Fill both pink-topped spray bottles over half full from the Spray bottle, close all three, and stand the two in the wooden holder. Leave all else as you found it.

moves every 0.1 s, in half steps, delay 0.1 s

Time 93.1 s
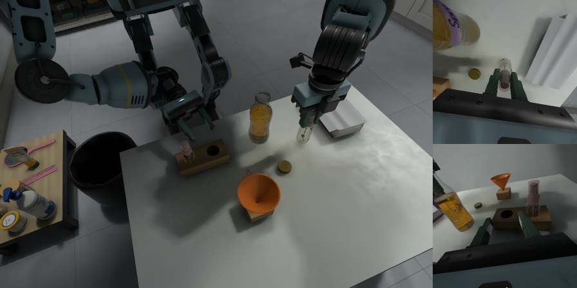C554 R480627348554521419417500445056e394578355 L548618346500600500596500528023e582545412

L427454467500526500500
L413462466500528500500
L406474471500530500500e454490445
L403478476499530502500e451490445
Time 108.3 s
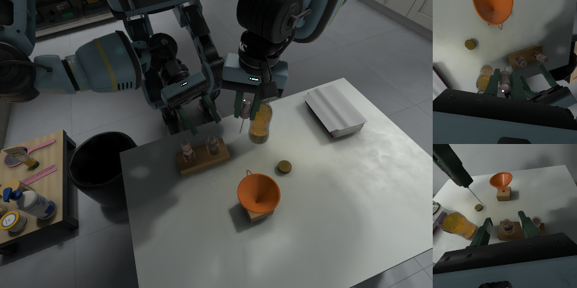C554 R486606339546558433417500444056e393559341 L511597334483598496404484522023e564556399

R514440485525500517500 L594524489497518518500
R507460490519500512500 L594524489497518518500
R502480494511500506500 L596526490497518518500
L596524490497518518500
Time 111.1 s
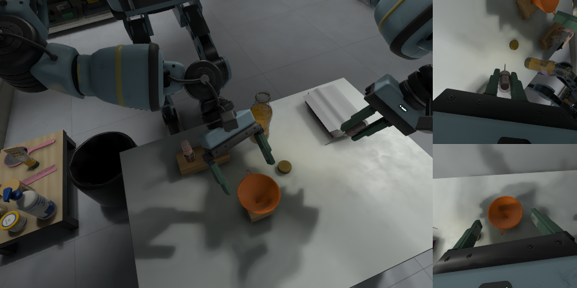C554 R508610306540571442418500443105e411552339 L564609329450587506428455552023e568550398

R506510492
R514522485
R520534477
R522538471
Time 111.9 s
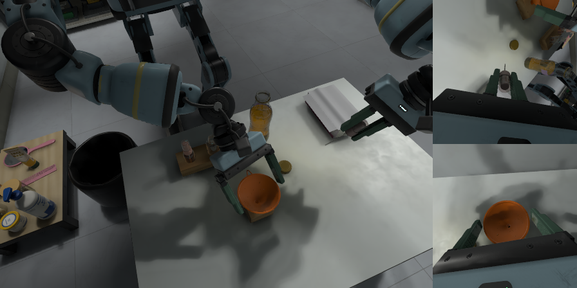C554 R513620298540571442418500443105e419556342 L564609329450587506428455552023e568550398

hold
hold
R500500500
R500500500500502500482
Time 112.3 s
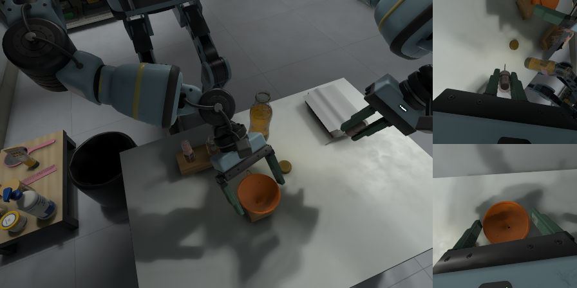C554 R513619298540571442418500443105e419556342 L564609329450587506428455552023e568550398

hold
hold
hold
R500498500500500500497
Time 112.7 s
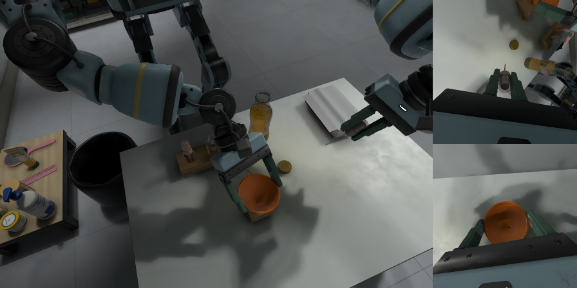C554 R513619298539571441417500444088e419556342 L564609329450587506428455552023e568550398

R502484501
R500466500
R500450500
R498442503e486464482
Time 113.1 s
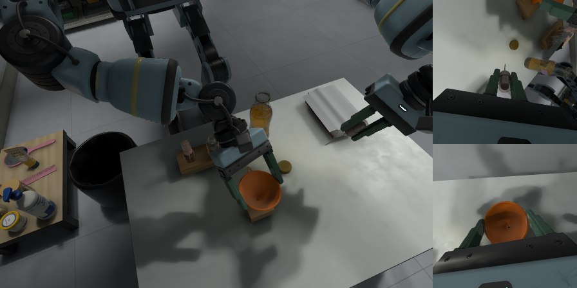C554 R513613298539571441417500444087e418553341 L564609329450587506428455552023e568550398

R487440523
R478442546
R466452565
R458460576
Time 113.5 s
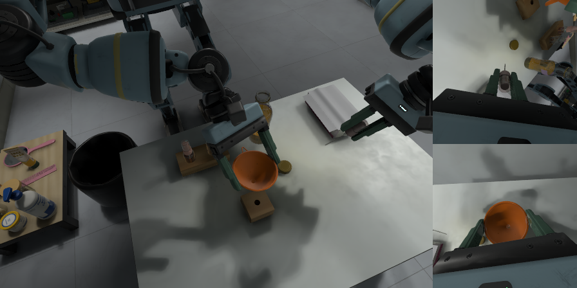C554 R509601307539571441417500444087e411547337 L564609329450587506428455552023e568550398

R454466581
R453470582500500500500
R450474582
R447480580
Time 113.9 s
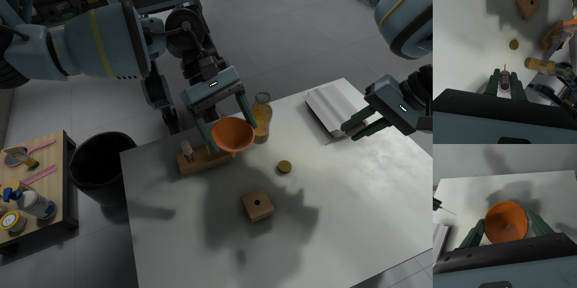C554 R498594325540570441417500444087e402546335 L564609329450587506428455552023e568550398

R448492571e473502499
R452506559
R468522536
R486530515
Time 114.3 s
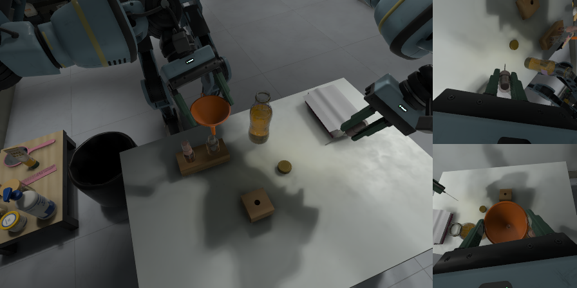C554 R488594337540571441417500444087e397548336 L564609329450587506428455552023e568550398

R498520503
hold
hold
R500502500
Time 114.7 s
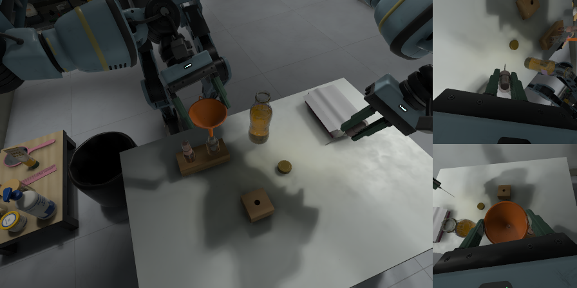C554 R488597338540571441417500444087e396550336 L564609329450587506428455552023e568550398

R498504499
R500506497
R500510497
R500512500
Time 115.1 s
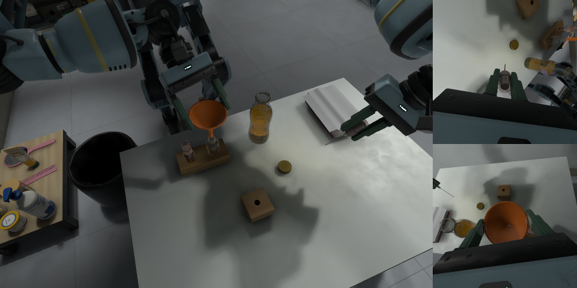C554 R488598337540571441417500444087e396550337 L564609329450587506428455552023e568550398

R500512500
R500510500
R500510500
R500512500
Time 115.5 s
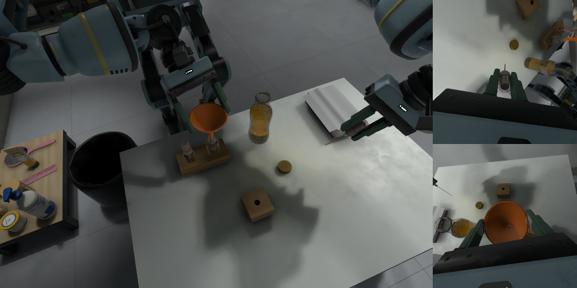C554 R487601337539571441417500444087e396551337 L564609329450587506428455552023e568550398

R500512500
R500510500
R500510500
R499512502
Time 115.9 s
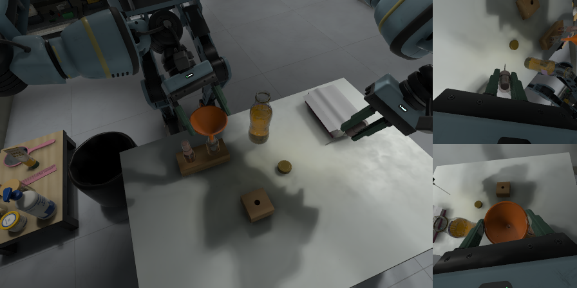C554 R487603337540571441417500444087e396553338 L564609329450587506428455552023e568550398

R499512502
R500512500
R500512500
R500512500
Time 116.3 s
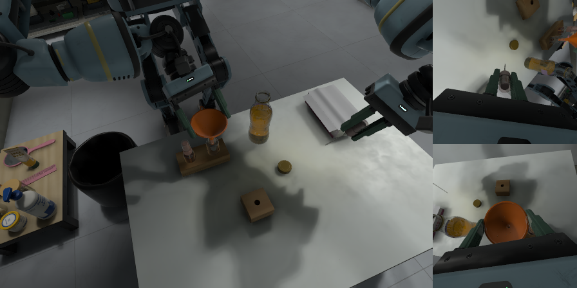C554 R487606337540571441417500444087e396554338 L564609329450587506428455552023e568550398

R500510500
R500506500
hold
hold
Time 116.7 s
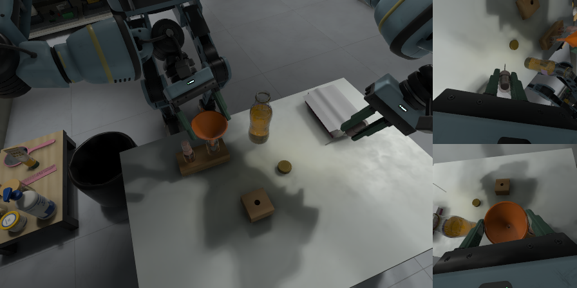C554 R487607337540571441417500444087e396555339 L564609329450587506428455552023e568550398

R500502500500500500517
hold
hold
hold
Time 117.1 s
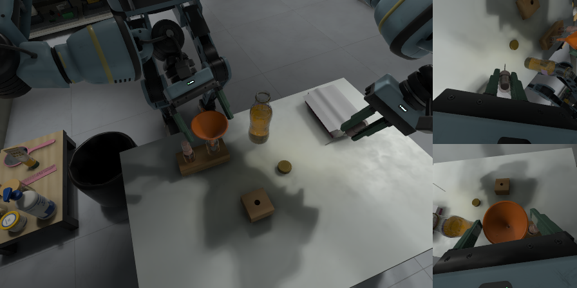C554 R487607337540571441417500444104e396555339 L564609329450587506428455552023e568550398

R498496503
R493484512
R486472522
R480462533498500499500
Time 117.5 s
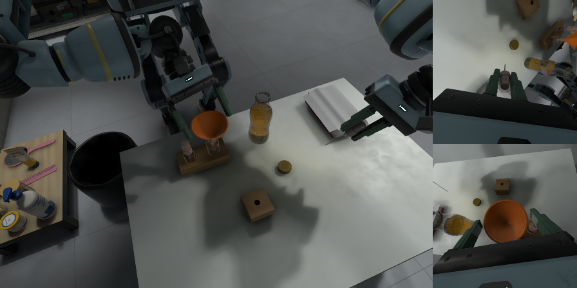C554 R486604340540571441417500444104e395554338 L564609329450587506428455552023e568550398

R481460545495498496500
R493464565490494493500
R508478582487492490500
R527496586486492489500e565536520
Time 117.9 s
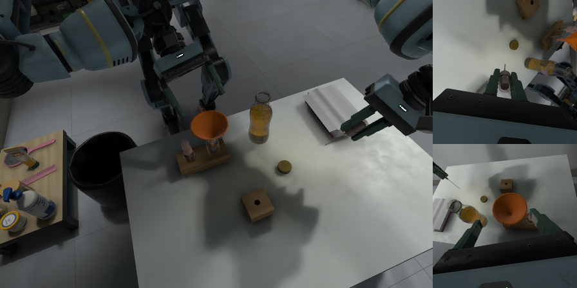C554 R483597351544566439419501441104e396555338 L564609329450587506428455552023e568550398

R543518578484492488500e578540527
R558540559484492488500
R568554536486492489500
R569564512486492489500
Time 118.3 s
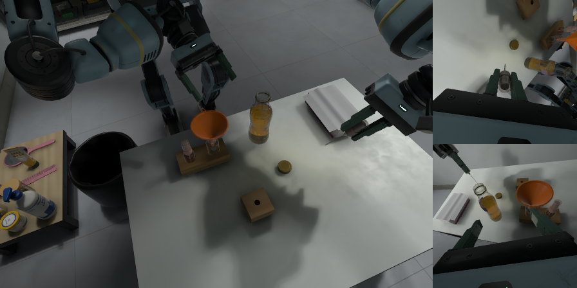C554 R496604367554553435423501436104e414565346 L564609329450587506428455552023e568550398

R566568492484490488500
R563566477484490488500
R555558474487492490500
R539544475492494494500
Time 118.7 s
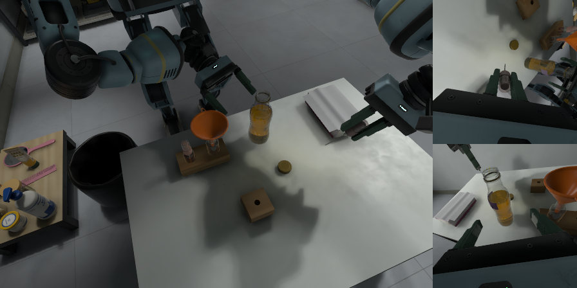C554 R509618364563540433427500432104e420571352 L564609329450587506428455552023e568550398

R525528481496496495500
R510512490498498496500
hold
hold
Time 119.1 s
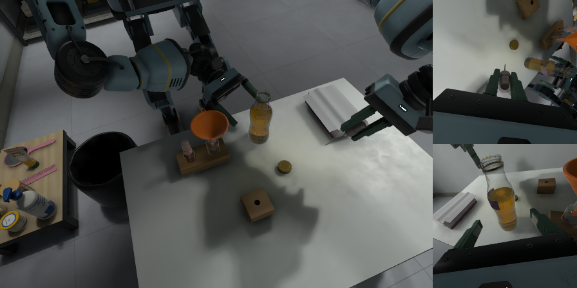C554 R513621361565537433428500430104e421572353 L564609329450587506428455552023e568550398

R510510487502500501473
R523518473e514492501
R536526459e522492504
R541528453
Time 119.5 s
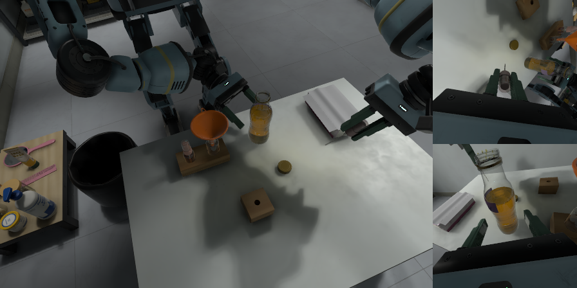C554 R517625356565538434428500430077e424571354 L564609329450587506428455552023e568550398

R535524461
R525516474
R514506488
hold
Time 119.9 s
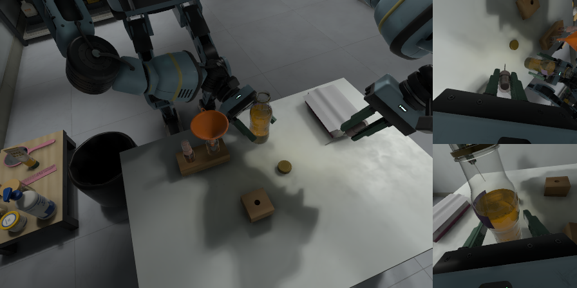C554 R523629350565538434428500430077e427571356 L564609329450587506428455552023e568550398

R500500500
hold
R500500500500500500472
R500500500
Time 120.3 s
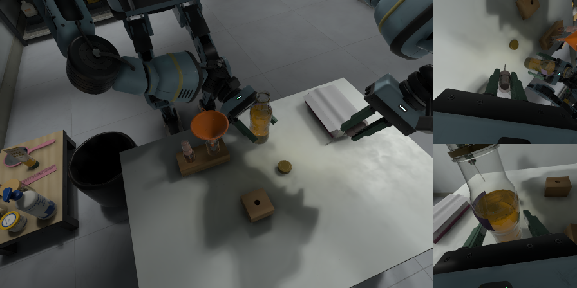C554 R523629350565538434428500430071e427571356 L564609329450587506428455552023e568550398

hold
hold
R500498500
R499484502502500504500
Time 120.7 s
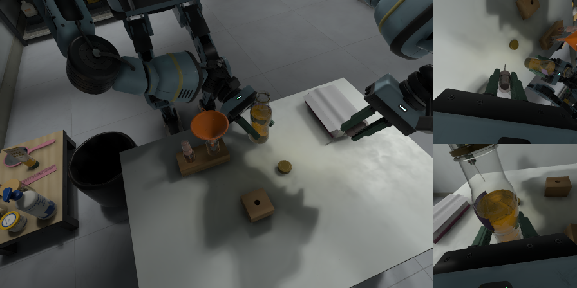C554 R523629350565538434428500430051e427571356 L564609329450587506428455552023e568550398

R496468502505500506500
R488452509513500512500
R476444522523500520500e487452460
R461440535526500525500
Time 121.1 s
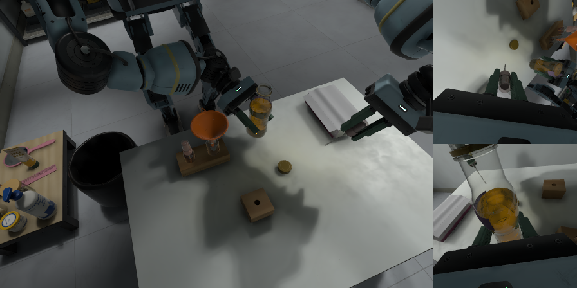C554 R520620352560550438428500430051e425564349 L564609329450587506428455552023e568550398

R446446542529500527500
R435454546531500529500
R428462548531500531500
R421470545531500531500
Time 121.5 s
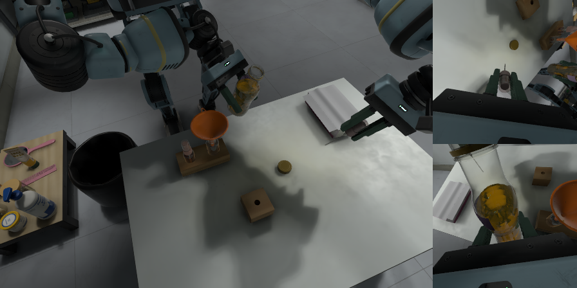C554 R506610362546575452429500430051e420556343 L564609329450587506428455552023e568550398

R416476541531500529500
R409484537531500529500e457476480
R405492529531500531500e450478480
R406500514530500530500e442482484
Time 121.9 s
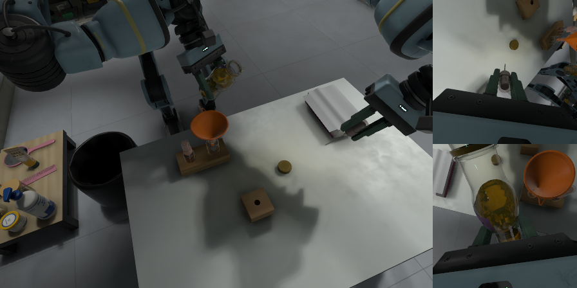C554 R487606369528592471429500430051e410551338 L564609329450587506428455552023e568550398

R410506502529500527500e435486486
R423510489526502525500e437486490
R436512482521502521500e446488494
R450510477518500519500e458488496
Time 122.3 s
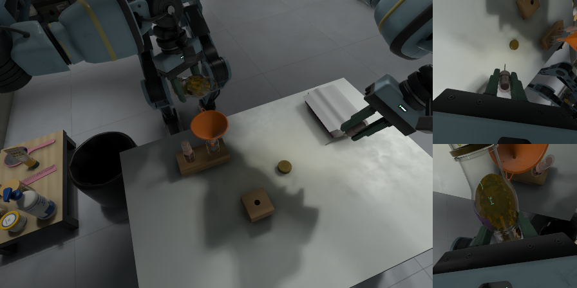C554 R470609368510599489429500430051e397548336 L564609329450587506428455552023e568550398

R461510478516500515500e467490497
R470508480512500511500
R478504483508500509500
R487502490506500505500
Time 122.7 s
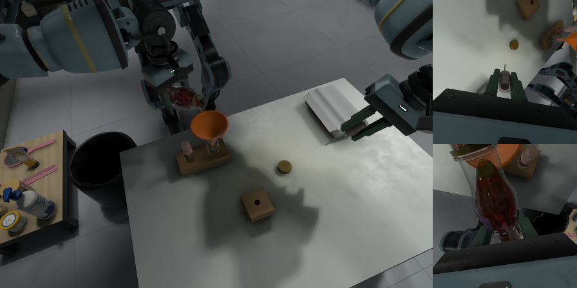C554 R464610364501600498429500430051e392547336 L564609329450587506428455552023e568550398

hold
hold
hold
hold
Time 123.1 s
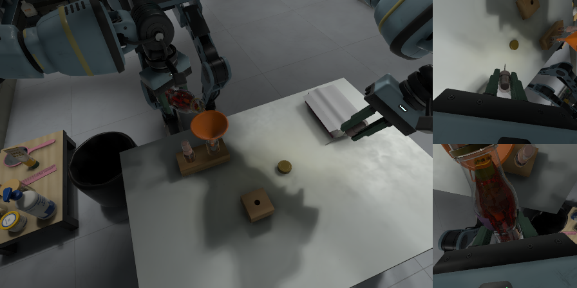C554 R463611363500600500429500430051e391547336 L564609329450587506428455552023e568550398

hold
hold
hold
hold
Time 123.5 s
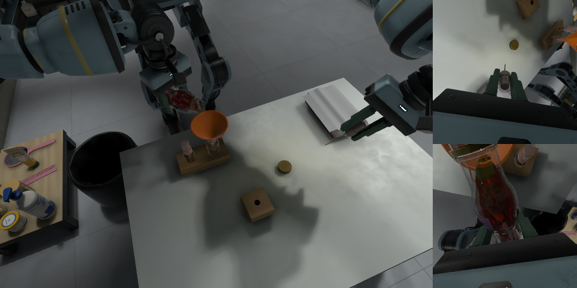C554 R463611363500600500429500430051e391547336 L564609329450587506428455552023e568550398

hold
hold
hold
hold
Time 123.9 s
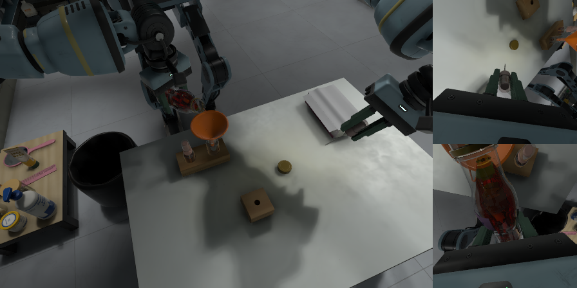C554 R463611363500600500429500430051e391547336 L564609329450587506428455552023e568550398

hold
R499496502504502505500
R498492506507502510500
R498490506510500510500
